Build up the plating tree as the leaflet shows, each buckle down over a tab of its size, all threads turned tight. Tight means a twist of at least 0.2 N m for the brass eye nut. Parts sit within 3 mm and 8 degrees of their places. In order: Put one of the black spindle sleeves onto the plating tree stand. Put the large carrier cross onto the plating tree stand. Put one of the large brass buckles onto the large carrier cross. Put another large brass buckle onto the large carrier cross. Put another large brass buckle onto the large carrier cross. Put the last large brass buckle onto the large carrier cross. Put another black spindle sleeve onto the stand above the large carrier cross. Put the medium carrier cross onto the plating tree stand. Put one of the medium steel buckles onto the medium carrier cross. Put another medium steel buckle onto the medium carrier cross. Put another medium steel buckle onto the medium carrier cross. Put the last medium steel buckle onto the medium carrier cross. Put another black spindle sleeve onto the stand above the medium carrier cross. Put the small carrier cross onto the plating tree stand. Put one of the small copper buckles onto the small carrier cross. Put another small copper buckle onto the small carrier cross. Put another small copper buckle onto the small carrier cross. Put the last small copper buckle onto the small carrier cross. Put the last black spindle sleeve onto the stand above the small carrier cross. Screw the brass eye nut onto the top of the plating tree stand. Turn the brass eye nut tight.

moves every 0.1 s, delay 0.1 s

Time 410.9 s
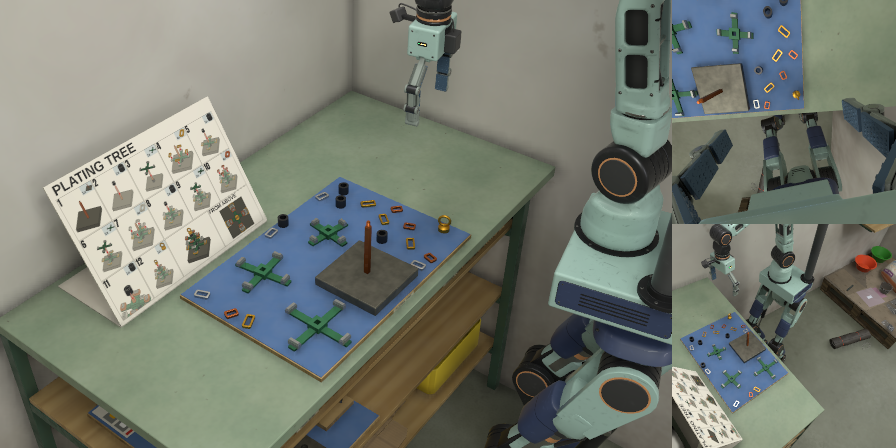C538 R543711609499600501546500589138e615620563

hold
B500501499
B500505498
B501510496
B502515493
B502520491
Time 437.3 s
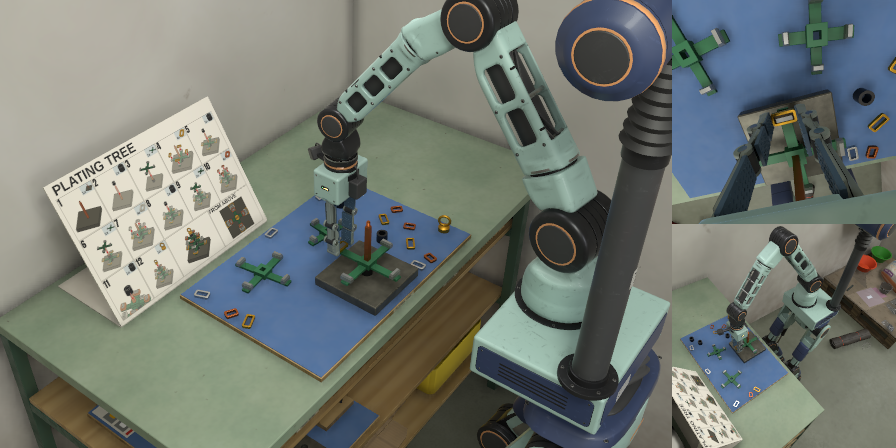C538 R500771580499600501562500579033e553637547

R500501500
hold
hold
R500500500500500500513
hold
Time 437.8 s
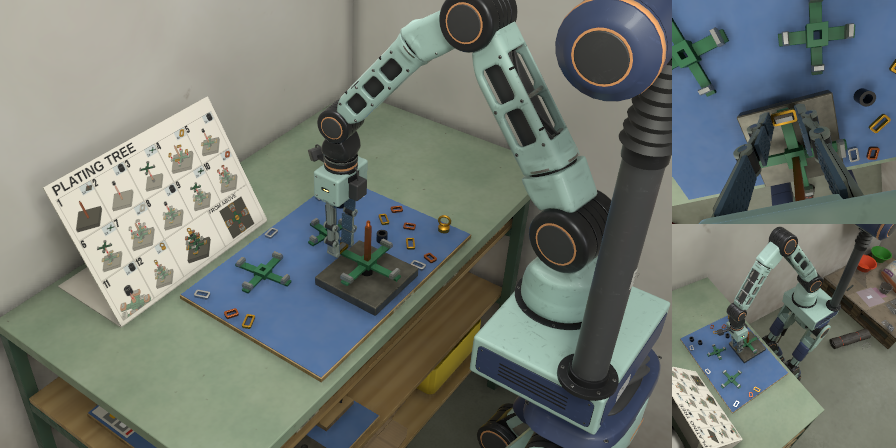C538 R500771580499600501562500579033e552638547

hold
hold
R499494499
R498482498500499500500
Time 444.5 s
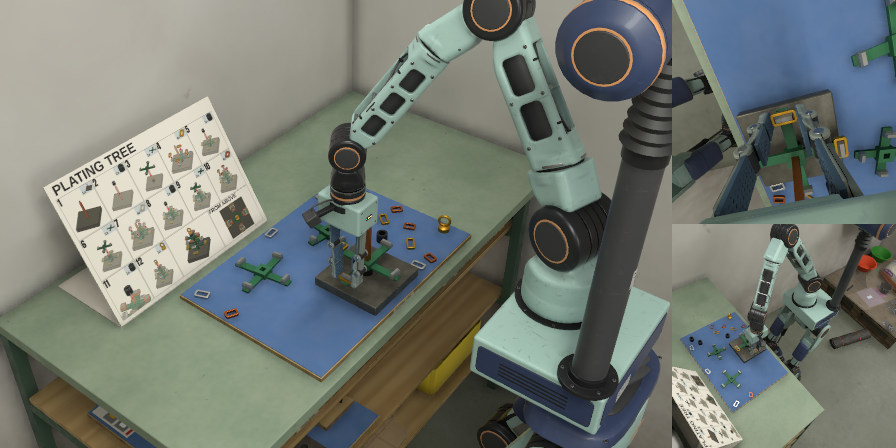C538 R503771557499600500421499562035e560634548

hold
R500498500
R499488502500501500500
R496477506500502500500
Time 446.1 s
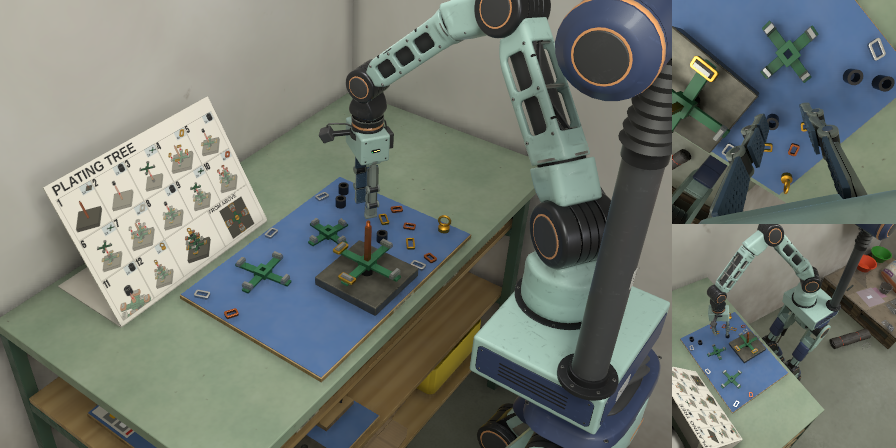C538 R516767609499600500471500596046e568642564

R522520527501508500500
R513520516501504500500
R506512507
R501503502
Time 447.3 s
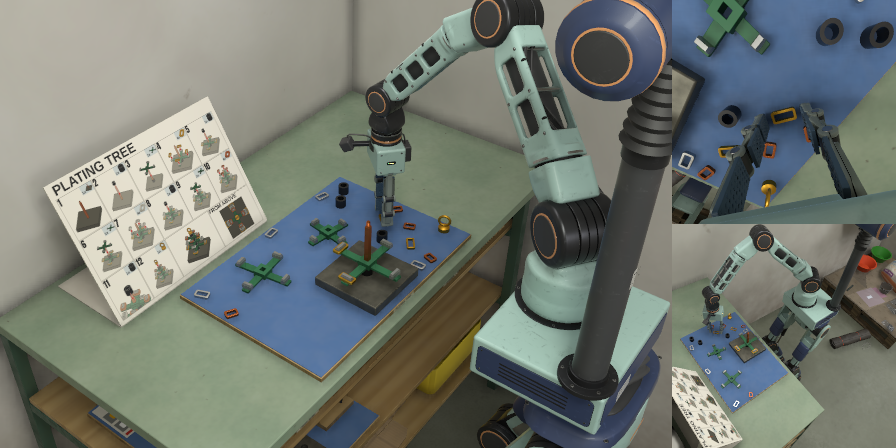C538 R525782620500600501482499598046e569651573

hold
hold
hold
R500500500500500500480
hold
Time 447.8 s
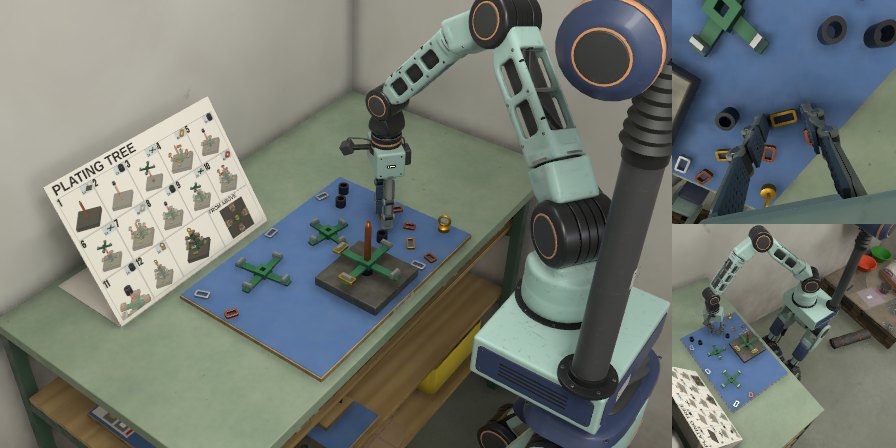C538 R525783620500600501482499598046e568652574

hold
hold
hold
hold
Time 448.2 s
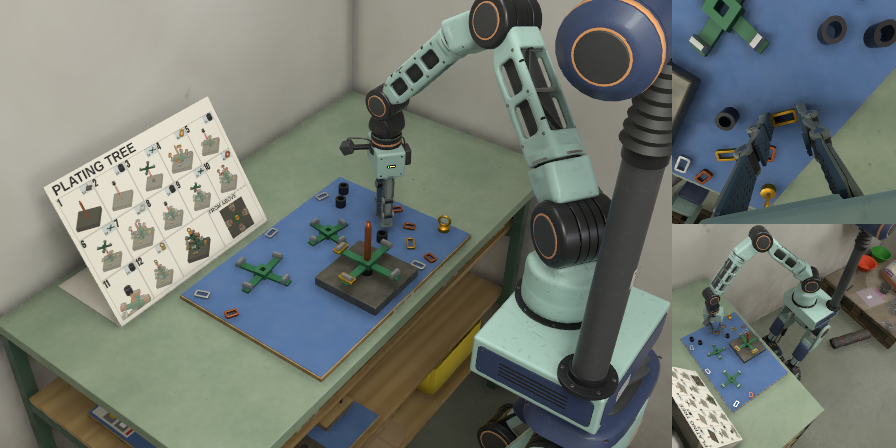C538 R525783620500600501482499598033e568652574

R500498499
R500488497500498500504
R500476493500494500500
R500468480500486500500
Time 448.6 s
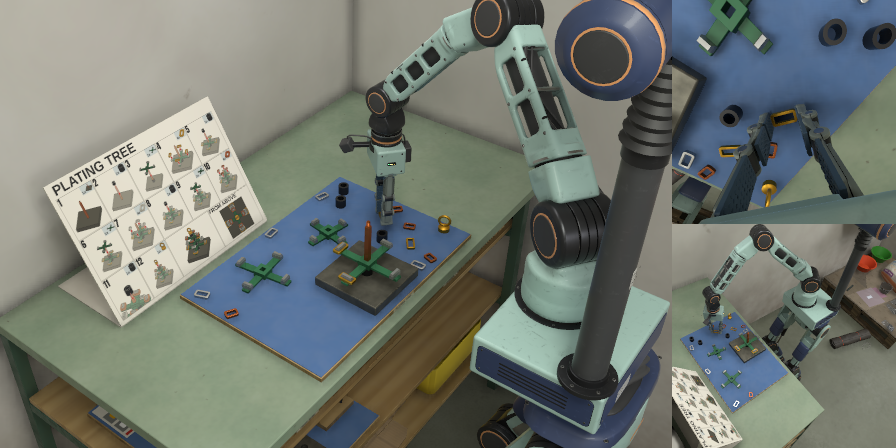C538 R525780619500600501479499598033e569650573

R500466465499477500500
R499470455499472500500
R499477451499471500500
R499484449499472499500
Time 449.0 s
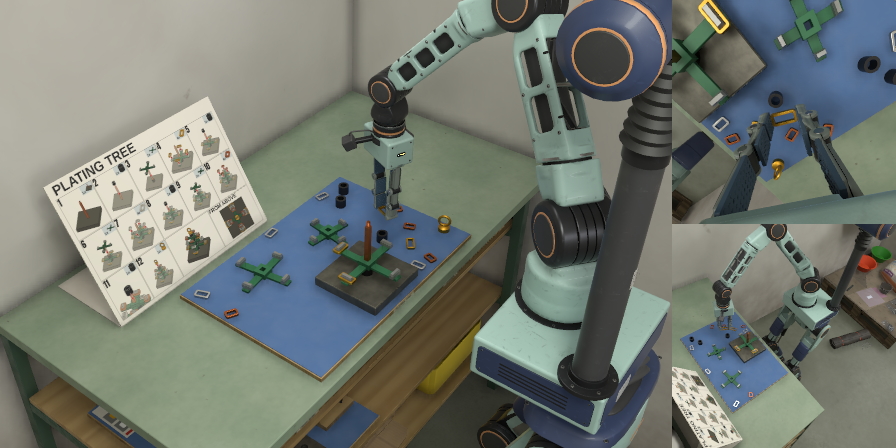C538 R524766603499600502447498585033e575639562

R499490449499473499500
R500501461499481500500
R500511476499490500500
R499511490
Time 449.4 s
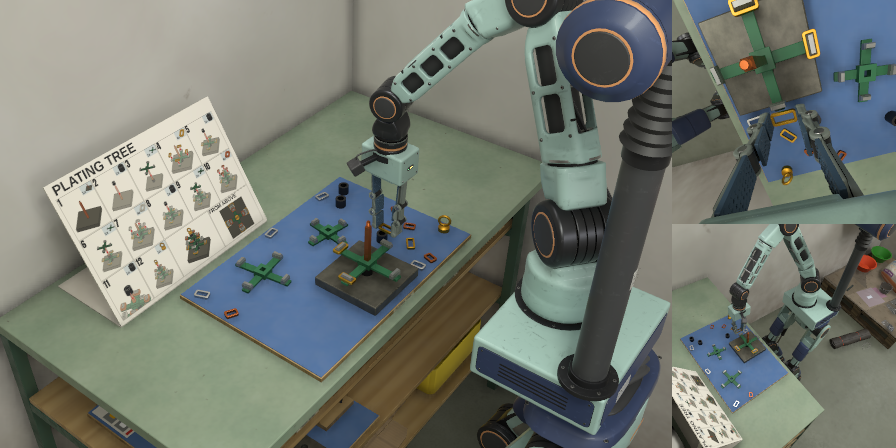C538 R524764585499600502423498563033e577631552

R499505497
hold
R501499500
R500500500
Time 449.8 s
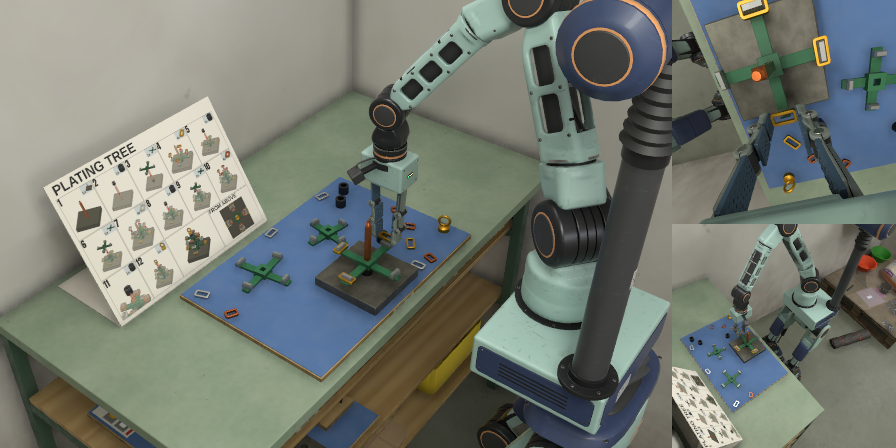C538 R524766583500600501422499562033e576632553

R500504500
R500507501500500499500
R500509500
R500509500501500500500
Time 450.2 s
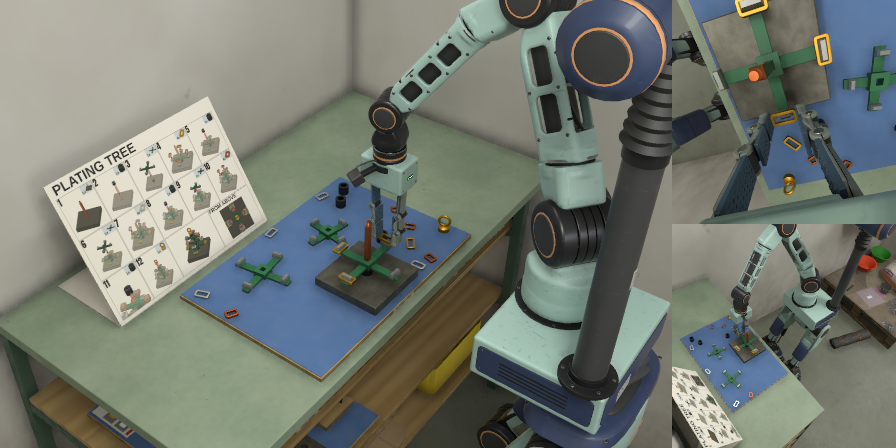C538 R524768583500600501422500562033e575633554

R500508500
R500505500
R500503500
hold
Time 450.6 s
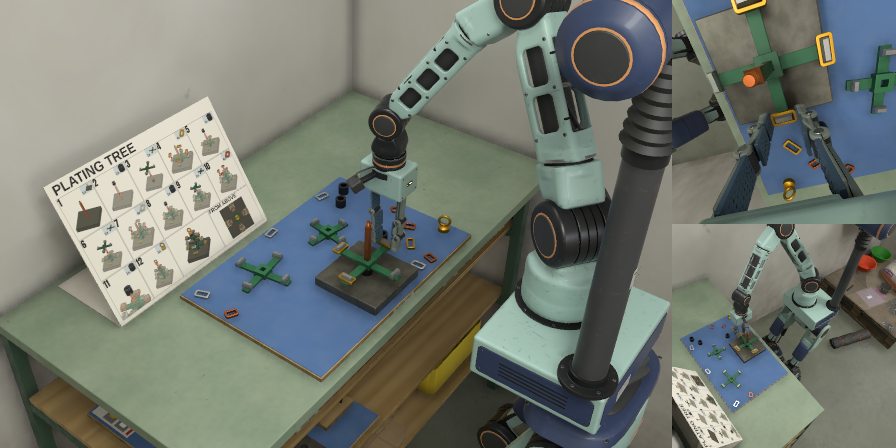C538 R524771583500600502422499562033e574634555

hold
hold
R500500500500500500513
hold
hold
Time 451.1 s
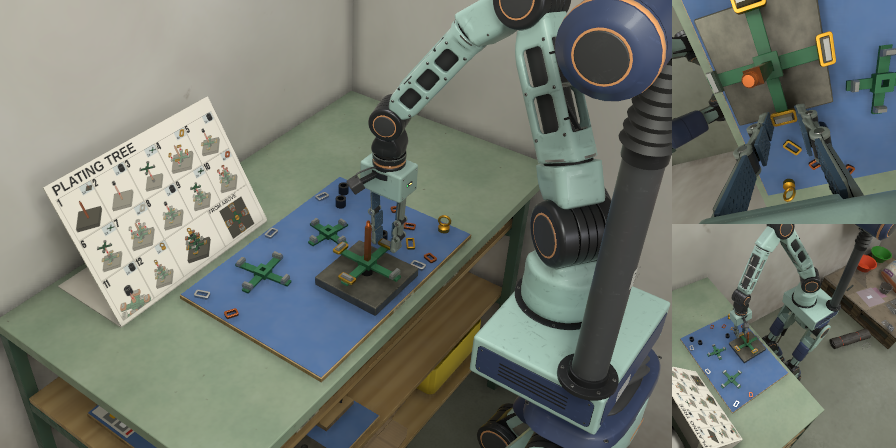C538 R524771583500600502422499562035e574634555

hold
hold
hold
R500494500500502500500
R501483501500506500500
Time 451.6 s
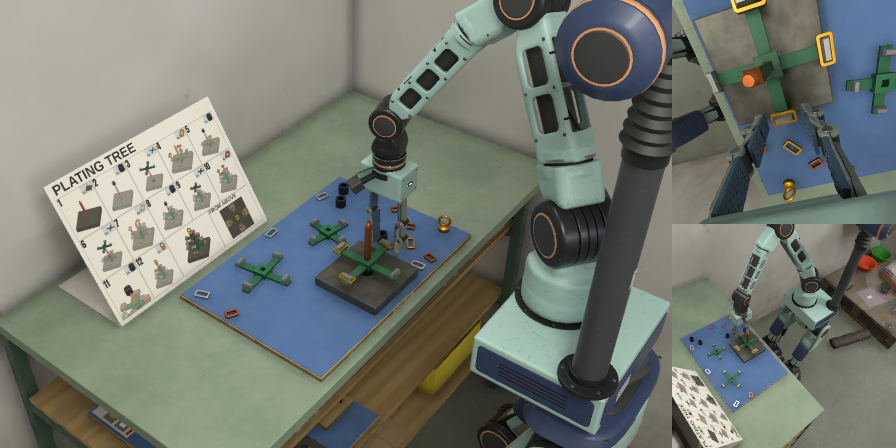C538 R524771583500600502422499562046e574634555

R506479506500514500500
R513484515499524500500
R519494521499531500500
R520503523500533501500
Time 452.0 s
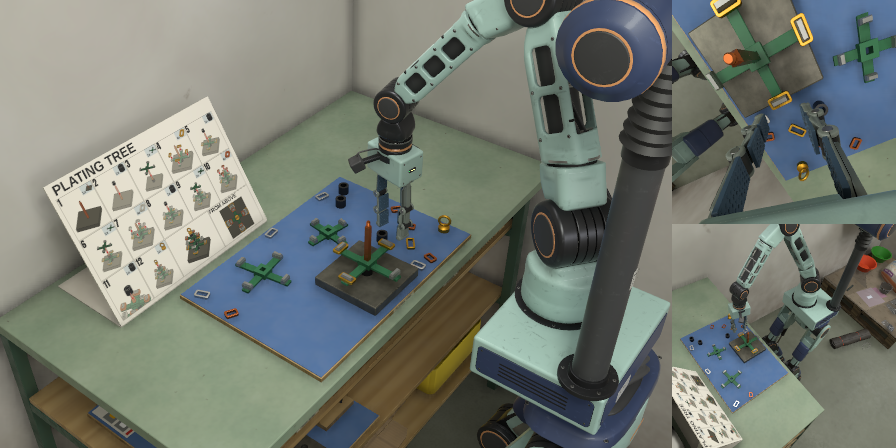C538 R528764587500600501441499581046e577631551

R520511522500533500500
R518517521500533500500
R514521516500528500500
R509522510501519500500
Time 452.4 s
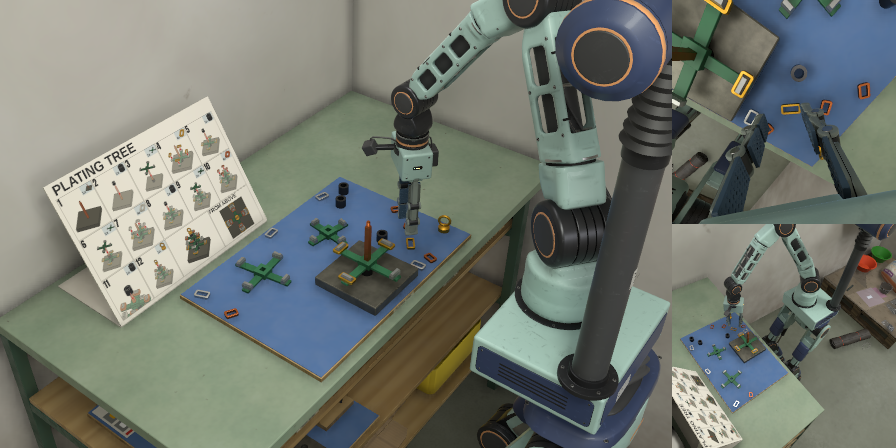C538 R536769597500600500487500599046e577633554

R505518504501511500500
R502509501
hold
R500499500
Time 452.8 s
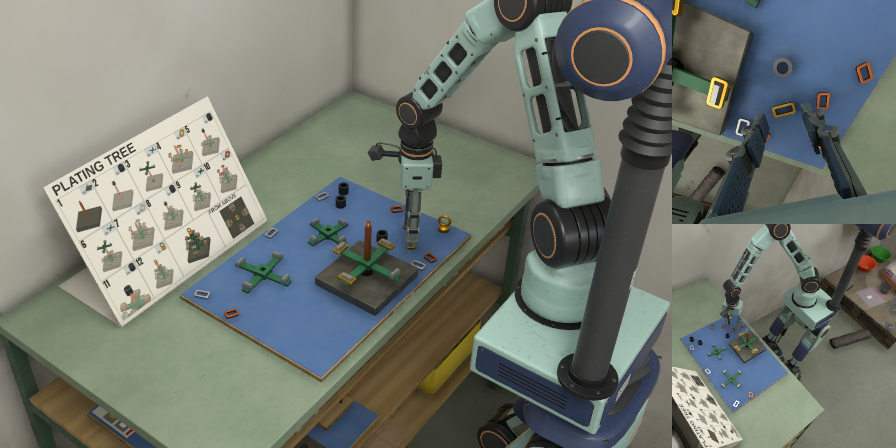C538 R538775598500600501501499600046e575636559

hold
hold
R500506500
R500513500
R500516500
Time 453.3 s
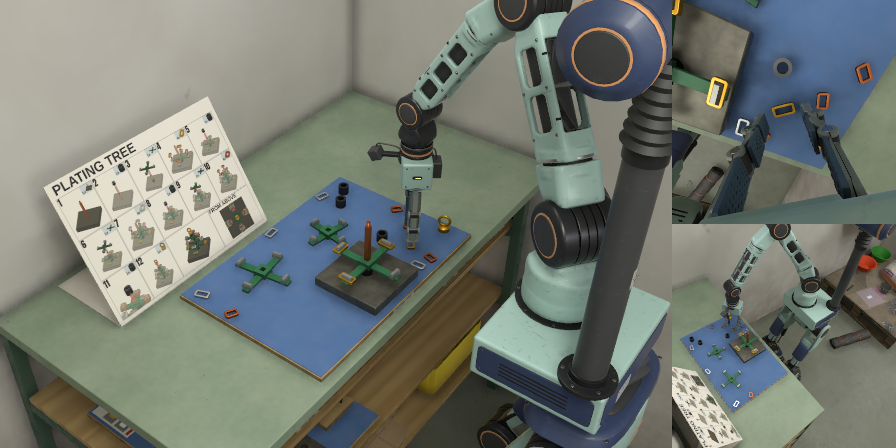C538 R538776598500600501501499600046e574636559

R500515500
R500511500
R500508500
hold
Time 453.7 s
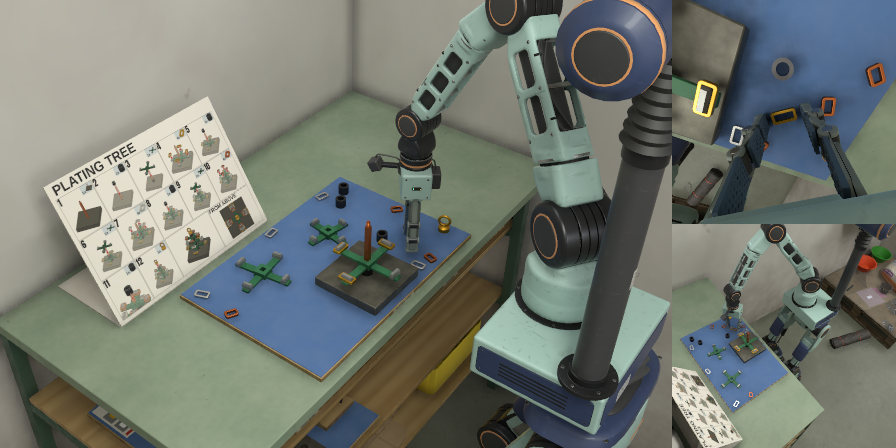C538 R538782598500600501501499600046e572640562

hold
hold
R500500500500500500480
hold
hold
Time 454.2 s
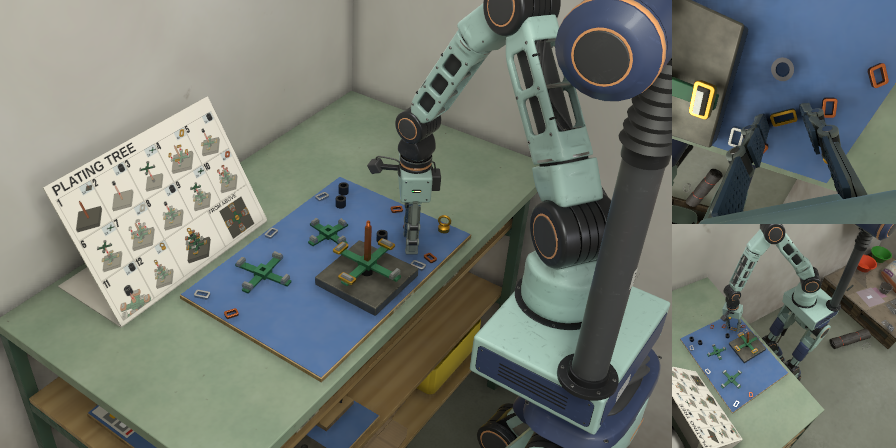C538 R538783599500600501501499600046e572640563

hold
hold
hold
R500494500
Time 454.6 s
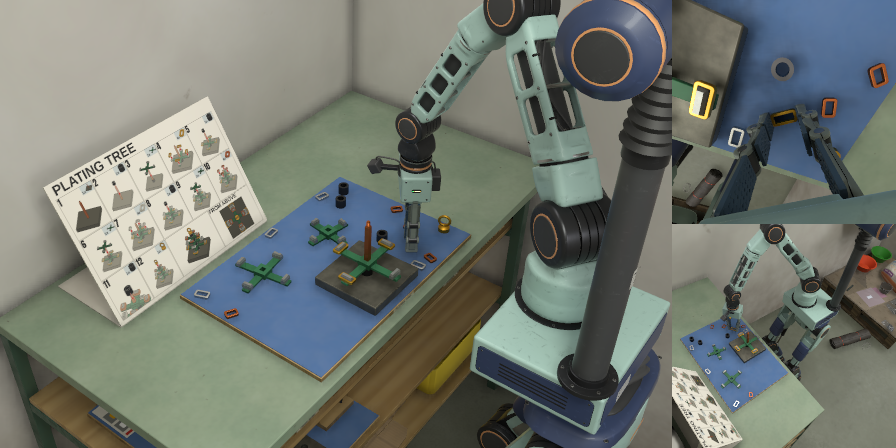C538 R538783599500600501501499600033e572640563

R500483500500500500504
R499471496500504500500e512485484
R497461490499511500500
R494462479499517500500
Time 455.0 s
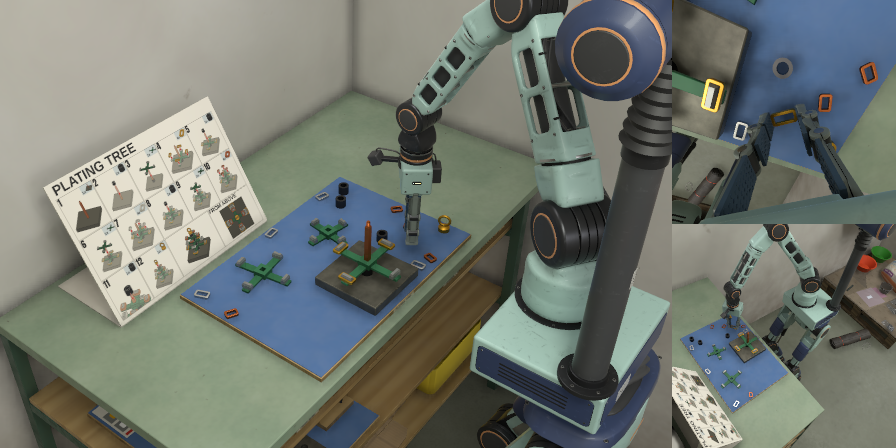C538 R538776598499600501503499600033e574636559

R490471465499520500500
R487483456500522499500
R486492452499523500500
R486499452499522500500
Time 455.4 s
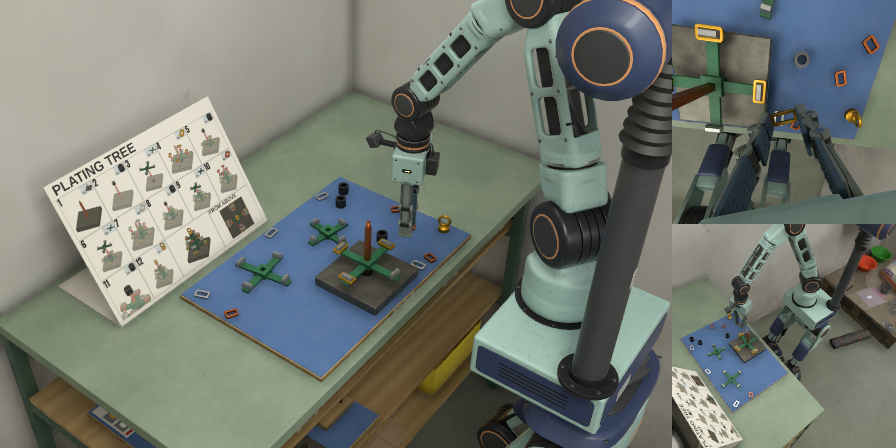C538 R534763584500600502532499595033e575627543

R487503453499522500500
R488506458499518500500
R491508470499510500500
R495507482499504500500
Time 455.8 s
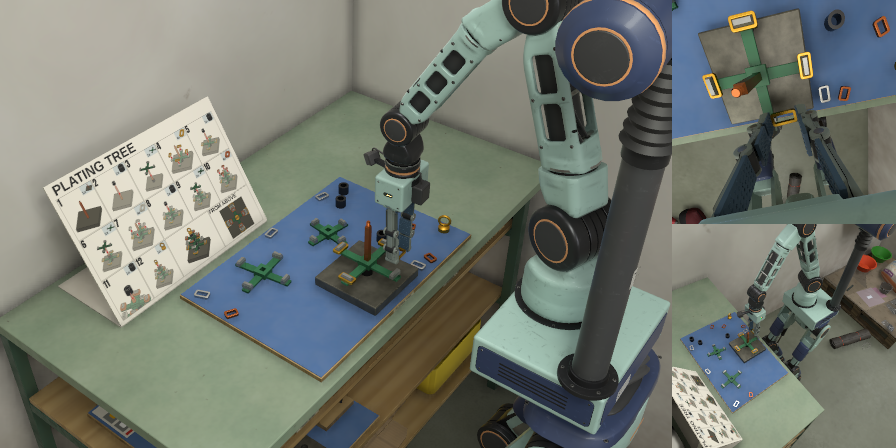C538 R528764566500600501557499582033e572624533

R498504493
hold
hold
hold
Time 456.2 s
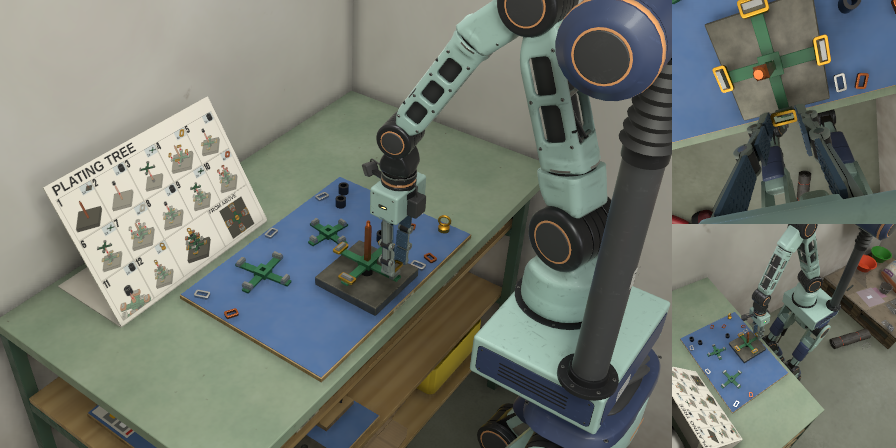C538 R526766560500600501562500578033e570625533

R500504501
R500507501
R500509501
R501509500
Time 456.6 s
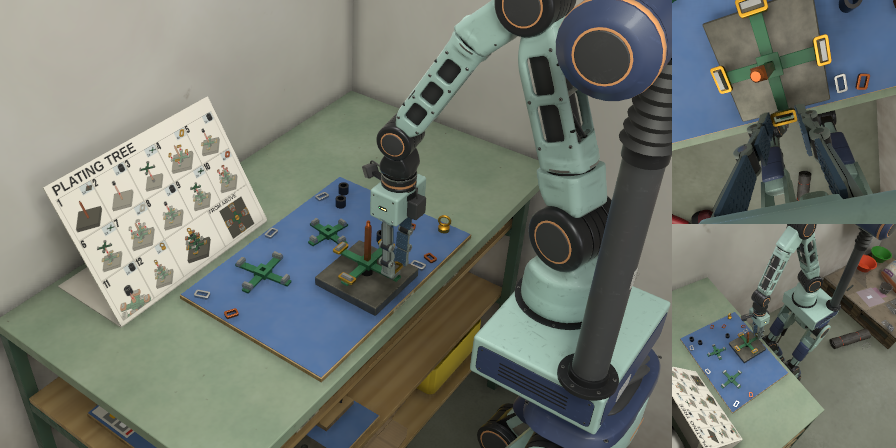C538 R526767560500600500562500578033e569625534

R501508500
R500506500
hold
R500501500
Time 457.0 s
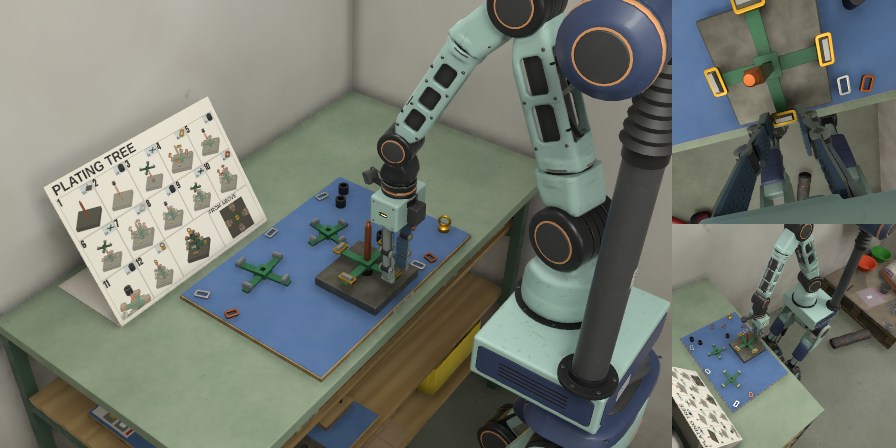C538 R526771560500600500562500579033e567627536

hold
hold
R500500500500500500510
R500500500500500500509
hold
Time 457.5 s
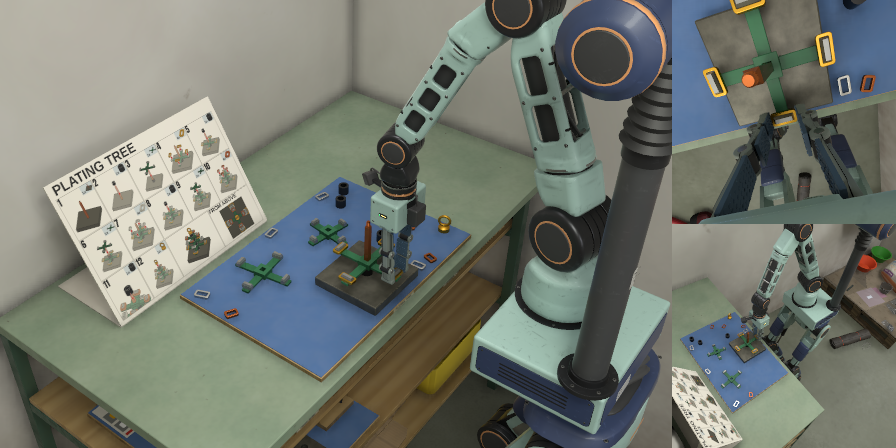C538 R526771560500600500562500579035e567627536

hold
R500499500
R500491500
R500480501
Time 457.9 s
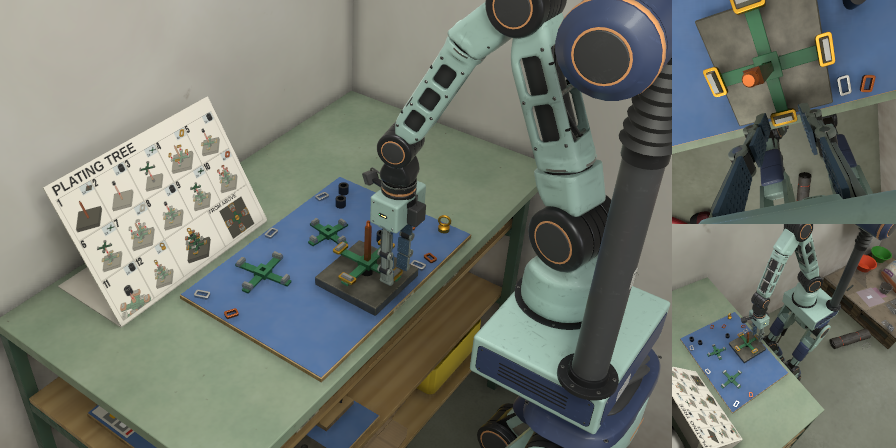C538 R526771560500600500562500579042e567627536

R502467505
R505461511
R508471524
R509489538
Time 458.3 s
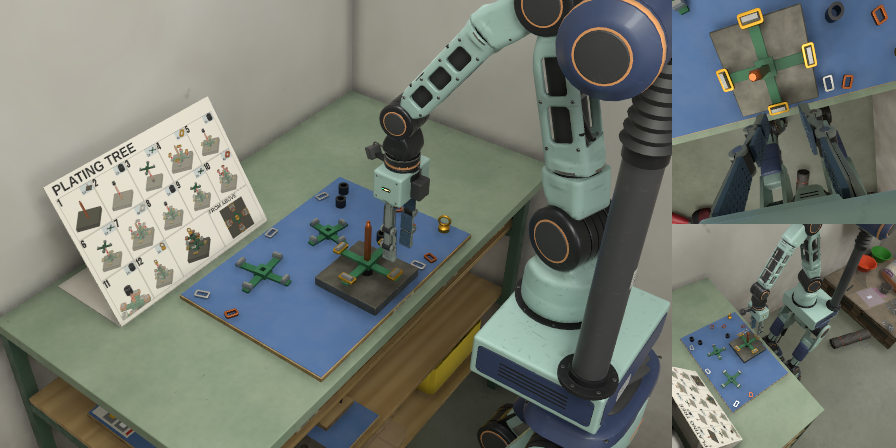C538 R528757563499600501562500579042e575622528

R503503547
R496511548
R490515546
R487517546
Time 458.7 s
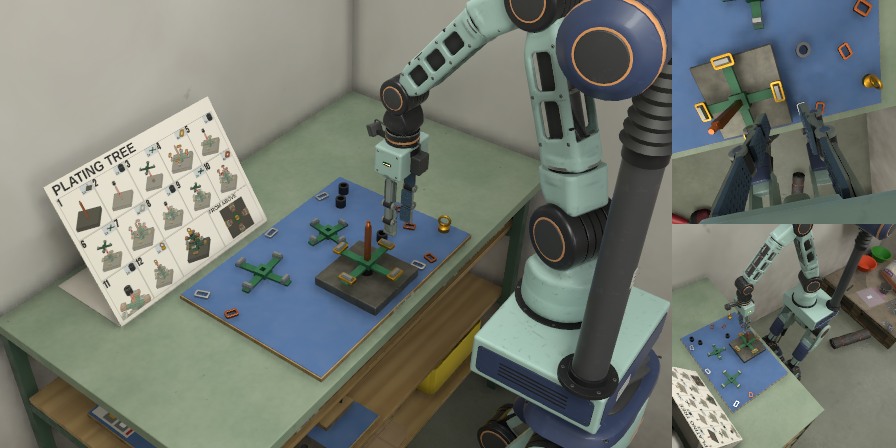C538 R528758583500600500562500579042e574625537

R487521542
R488525537
R492525526
R495522514
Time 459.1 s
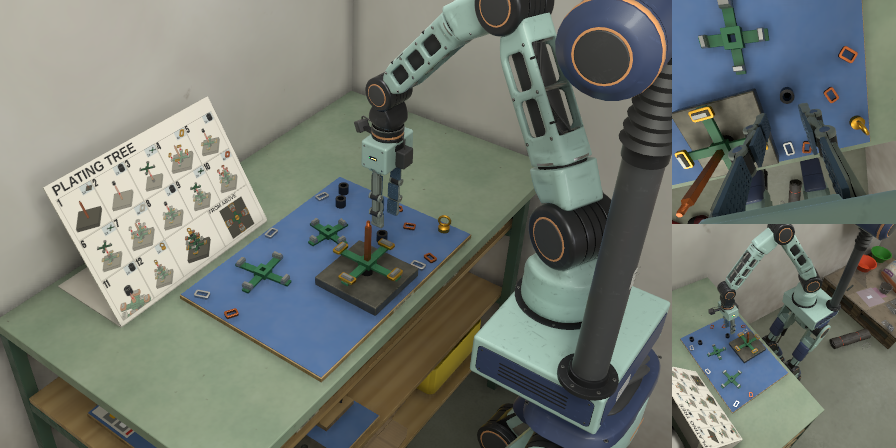C538 R523768600500600500562500579042e566635553

R498513505
hold
R500500500501500501500
hold
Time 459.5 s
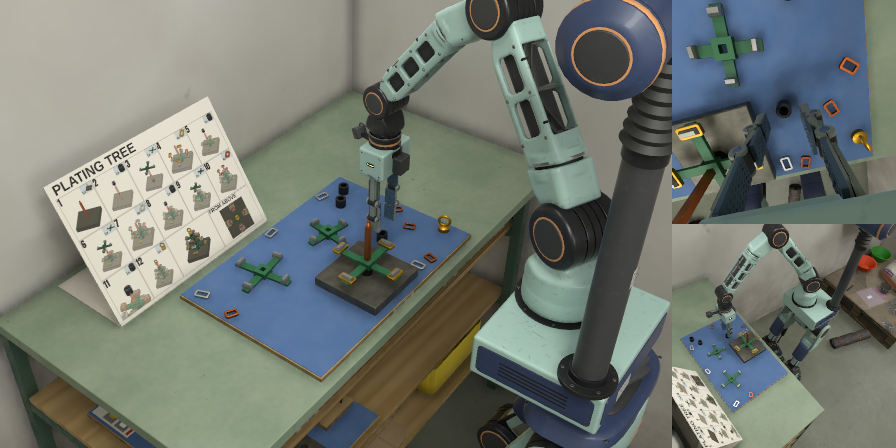C538 R523772602500600500562500579042e564639558

hold
R500507499500500500494
R500515499
R500518500
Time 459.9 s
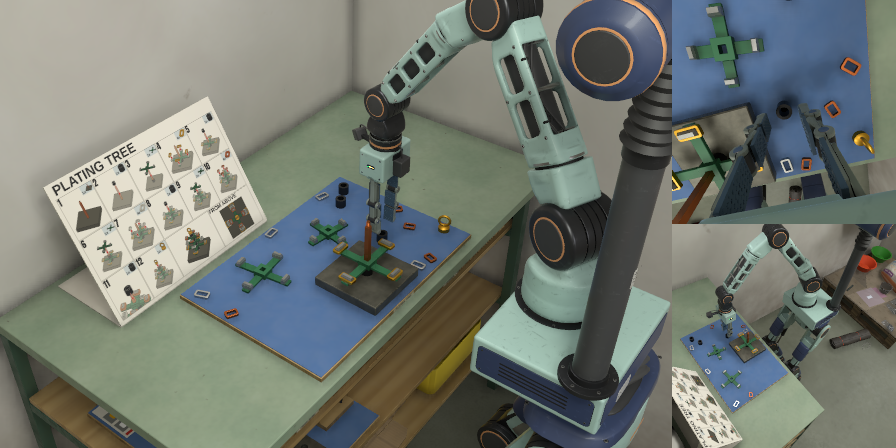C538 R523774602499600501562500579037e564639558

R500516500
R500512500
R500508499
R500504500
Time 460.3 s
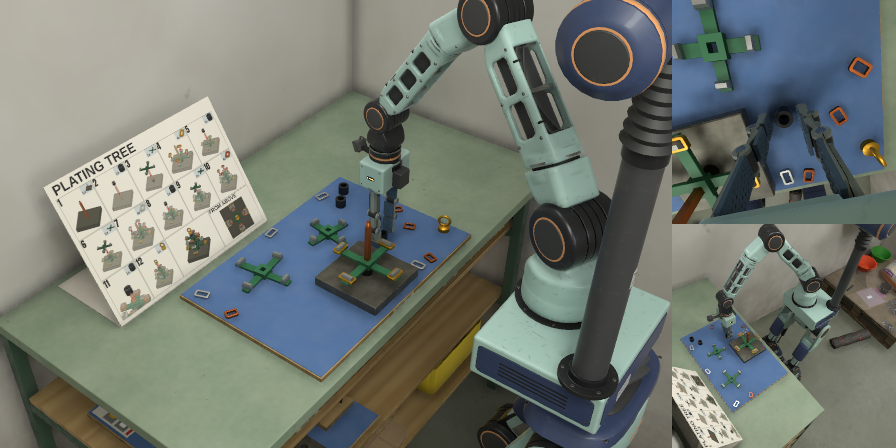C538 R523781602499600501562500579036e561643561

hold
R500500500
hold
R500500500500500500480
hold
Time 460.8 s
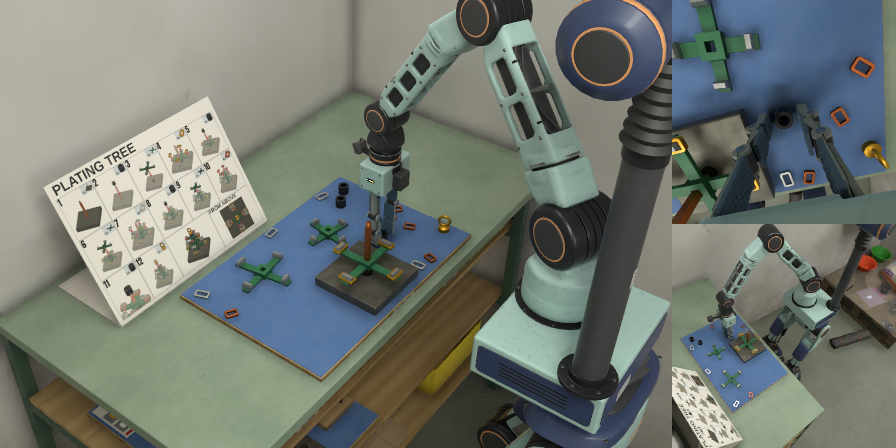C538 R523781602499600501562500579036e561643562

hold
hold
hold
hold
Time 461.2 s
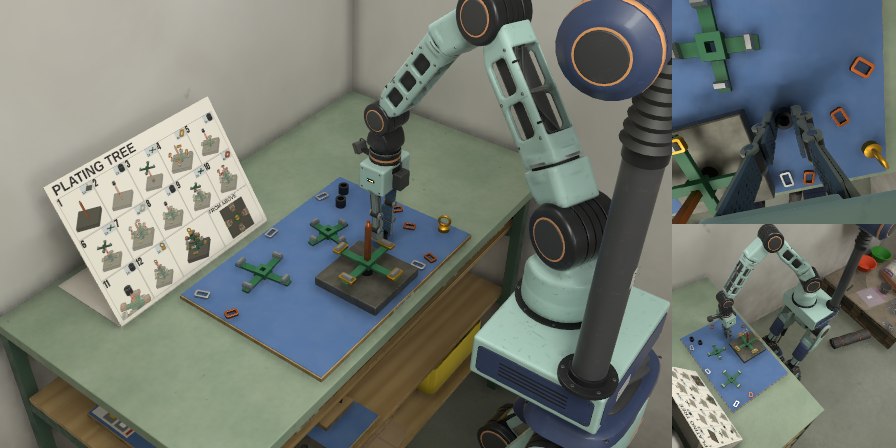C538 R523781602499600501562500579021e561643562

R500498500
R500490500
R500479499
R499467496500499500500e514484485
